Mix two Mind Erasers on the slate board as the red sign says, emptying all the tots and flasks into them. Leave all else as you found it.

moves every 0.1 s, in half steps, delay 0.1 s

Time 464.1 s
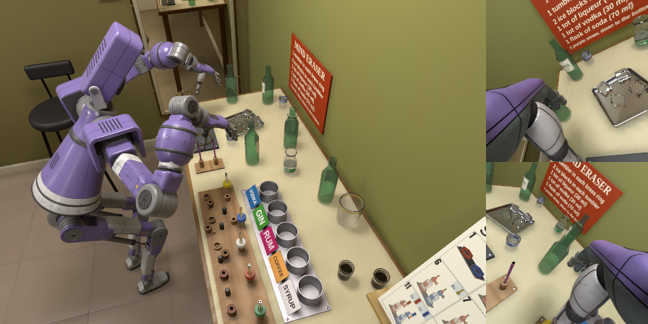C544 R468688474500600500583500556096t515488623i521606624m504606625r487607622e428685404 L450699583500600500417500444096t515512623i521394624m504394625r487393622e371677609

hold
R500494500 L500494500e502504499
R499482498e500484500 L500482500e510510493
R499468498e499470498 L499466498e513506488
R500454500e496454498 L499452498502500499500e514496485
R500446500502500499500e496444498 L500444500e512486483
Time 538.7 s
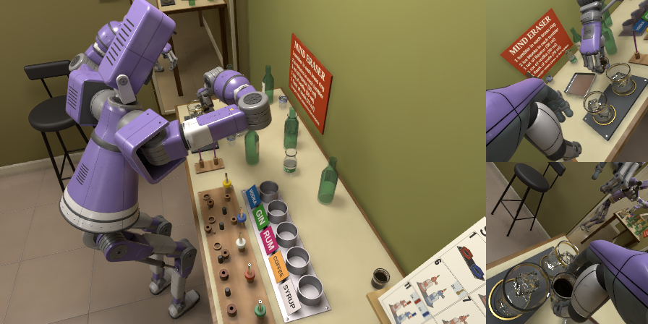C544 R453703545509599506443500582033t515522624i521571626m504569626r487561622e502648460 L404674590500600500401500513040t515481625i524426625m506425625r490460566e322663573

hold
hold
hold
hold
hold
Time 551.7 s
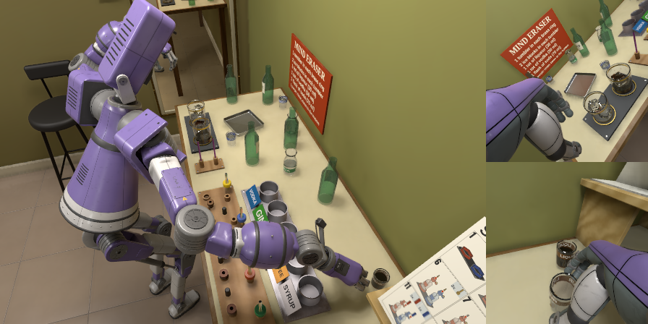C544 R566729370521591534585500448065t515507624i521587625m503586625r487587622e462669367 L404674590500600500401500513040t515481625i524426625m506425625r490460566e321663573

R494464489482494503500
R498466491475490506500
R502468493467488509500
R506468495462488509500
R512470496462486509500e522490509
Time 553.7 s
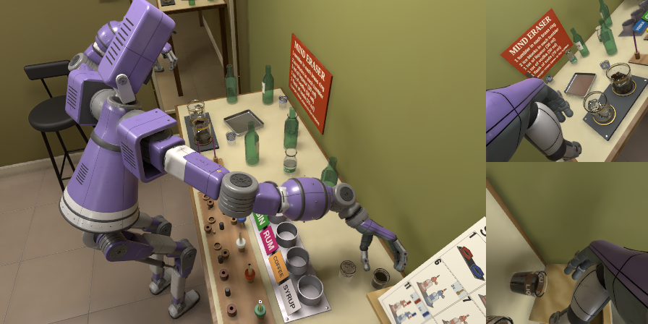C544 R587714365504566425600494500065t515507624i521587625m503586625r487587622e489661388 L404674590500600500401500513040t515481625i524426625m506425625r490460566e321663573

R514518505472490506500
R510514503479492506500
R505510504488496504500
R502504499494498502500
hold
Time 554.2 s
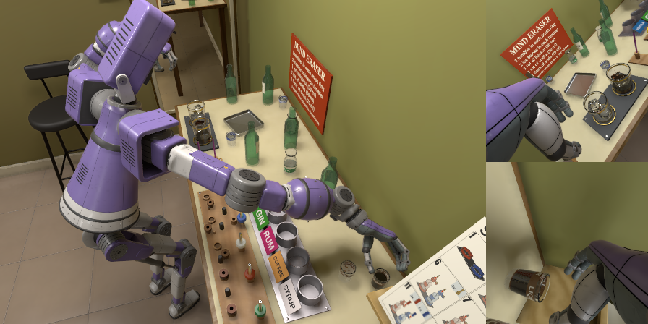C544 R589718365506550414600500507065t515507624i521587625m503586625r487587622e493664394 L404674590500600500401500513040t515481625i524426625m506425625r490460566e321663573

hold
hold
R500508500
R500520500t500505500i500497500m501497500r500498500
R498538501t500507500i500495500m501495500r500496500
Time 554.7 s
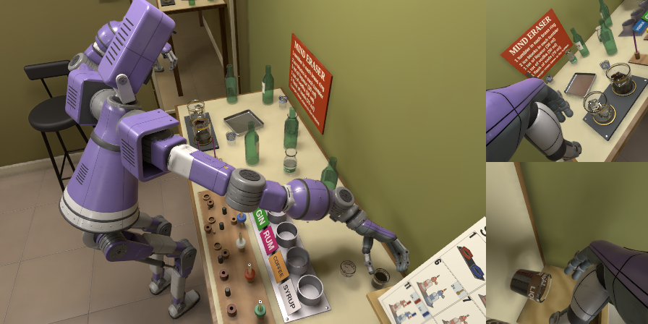C544 R589719365507550414600500508064t515507624i521587625m503586625r487587622e493665394 L404674590500600500401500513040t515481625i524426625m506425625r490460566e321663573

R500550500i500495500m500495500r500495500
R501550502t500505500i500495500m500495500r500495500
R500540500t500504500i500495500m500495500r500495500
R500528500t500504500i500495500m500495500r500495500
R500516500t500503500i500495500m500495500r500495500
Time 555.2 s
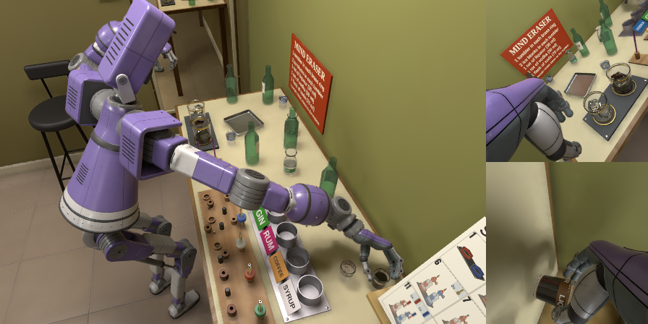C544 R589730365506550414600500507048t515516624i521578625m504578625r487579622e496669399 L404674590500600500401500513040t515481625i524426625m506425625r490460566e321663573

R500508500t500504500i500495500m500495500r500494500
Ri500495500m500495500r500494500
R500500500t500504500i500495500m500495500r500494500
Rt500499500i500495500m499500500r500494500
Rt500506499i500497499m500499499
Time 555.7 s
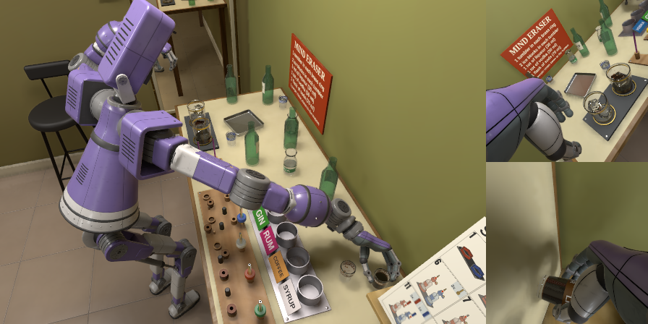C544 R589731365507550414600500508038t515518624i521572626m504572625r487570622e496670400 L404674590500600500401500513040t515481625i524426625m506425625r490460566e321663573

Rt501519496i499492498m500496498r500497499
Rt502529493i499487497m501493498r501496499
Rt502522495i499490498m500495499
R500498500t501522495i500487497m500493499
R500490500m500492498
